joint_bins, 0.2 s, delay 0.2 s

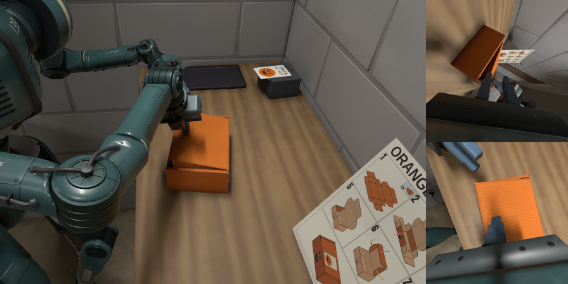R joints 79 0 -89 88 -107 64 -8, 409 185 112, 11 45 -88, 98 9 17, 0. L joints -29 34 32 118 -72 59 -144, 377 318 119, 67 -70 -25, 32 -2 95, 24. Torso joints 457. Base. Camera 552 -490 660, -8 75 -65, 99 14 4

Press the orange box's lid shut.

125 128 125 129 124 125 130 0 128 128 128 128 128 128 128 55 128 128 128 128
